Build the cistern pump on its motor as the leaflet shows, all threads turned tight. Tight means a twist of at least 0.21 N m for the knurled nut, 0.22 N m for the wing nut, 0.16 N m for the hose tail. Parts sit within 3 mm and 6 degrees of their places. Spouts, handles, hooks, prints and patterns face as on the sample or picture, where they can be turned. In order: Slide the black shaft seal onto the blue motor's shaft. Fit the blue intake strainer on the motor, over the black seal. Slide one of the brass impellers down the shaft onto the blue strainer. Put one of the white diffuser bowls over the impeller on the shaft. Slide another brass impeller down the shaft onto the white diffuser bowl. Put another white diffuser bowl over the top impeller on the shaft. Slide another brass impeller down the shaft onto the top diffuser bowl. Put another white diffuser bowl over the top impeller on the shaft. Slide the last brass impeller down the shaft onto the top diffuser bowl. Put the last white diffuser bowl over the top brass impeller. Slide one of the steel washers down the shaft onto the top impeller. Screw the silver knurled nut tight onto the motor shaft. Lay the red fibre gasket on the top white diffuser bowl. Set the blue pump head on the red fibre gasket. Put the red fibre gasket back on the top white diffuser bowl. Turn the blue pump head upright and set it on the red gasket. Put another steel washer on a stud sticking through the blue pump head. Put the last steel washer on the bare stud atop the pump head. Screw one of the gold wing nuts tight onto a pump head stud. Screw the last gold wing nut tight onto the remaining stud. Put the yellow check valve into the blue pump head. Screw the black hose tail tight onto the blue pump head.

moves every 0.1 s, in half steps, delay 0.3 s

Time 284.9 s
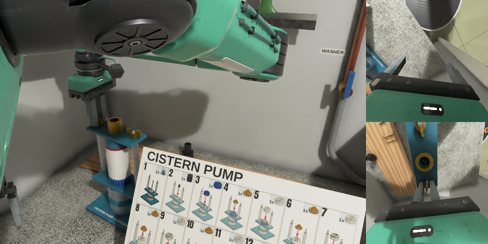C528 R447589421499600500445500416016e537539397 L404617360500600500407500462110e351597291

hold
hold
R499498496500516500500
R499498496500528500500
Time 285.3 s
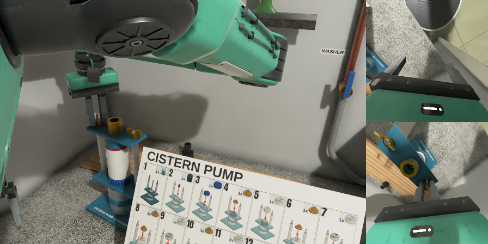C528 R447589421499600500413499451016e537541396 L405617359500600500407500462110e351597291

R499498498500522500500
hold
hold
hold
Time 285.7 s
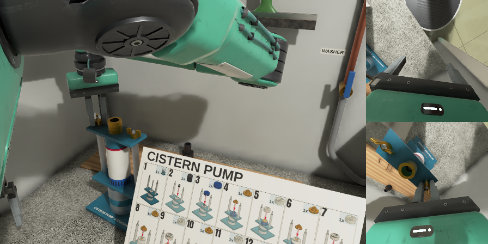C528 R447589420499600500408499462017e537542396 L405617359500600500407500462110e351597291

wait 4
R500498500500518500500
R500498500500536500500
R500498500499538498500
R499498498499528498500
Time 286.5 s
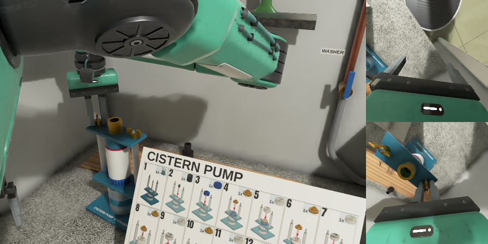C528 R447589420499600500407499463016e537542396 L404617359500600500407500462110e351597291

R499498498500514500500
hold
hold
R499498496500518500500
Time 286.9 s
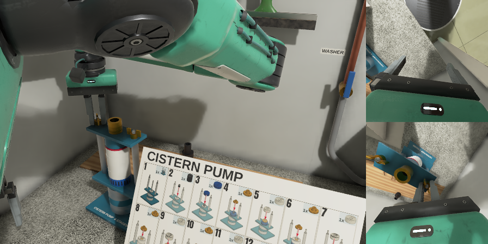C528 R447589421499600500401499486016e536543396 L404617359500600500407500462110e351597291

R501498496500536500500
R499498496500536500500
R499500498500526500500
hold
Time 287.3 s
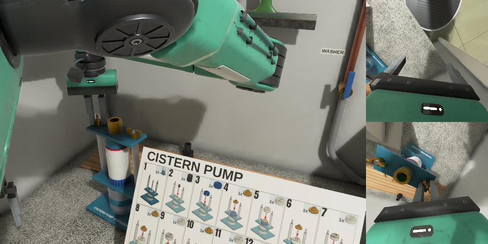C528 R447589421499600500400499491016e536543395 L405617359500600500407500462110e351597291

R499500498500506500500
hold
hold
R499500498502502499530
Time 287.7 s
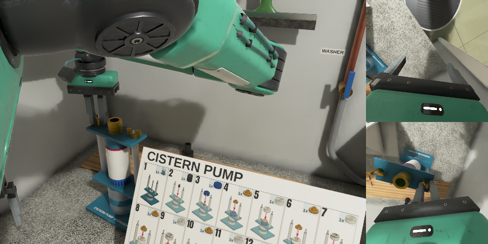C528 R447589421499600500400499510016e536545395 L405617359500600500407500462110e351597291

hold
R499498496500502500500
hold
R499496496500476500500
R499498496500432500500
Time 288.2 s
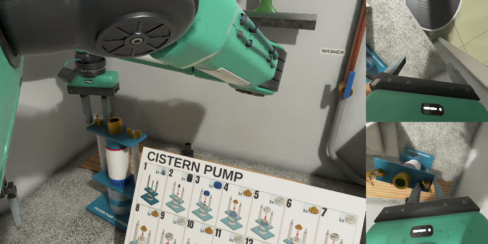C528 R447589421499600500401499511045e536545395 L405617359500600500407500462110e351597291

R497498499501412502500e501478510
R499498498501422502500
R499490498502450499500
R499478496502478499500
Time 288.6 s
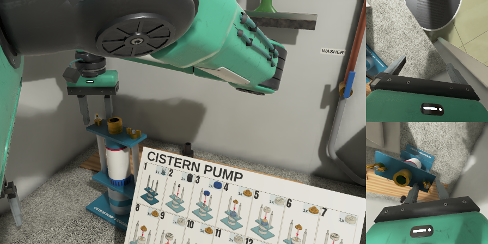C528 R447589421499600500401499489046e536544395 L405617359500600500407500462110e351597291

R497458497500494500500
R499436498
R501426497
R505434496500498500500
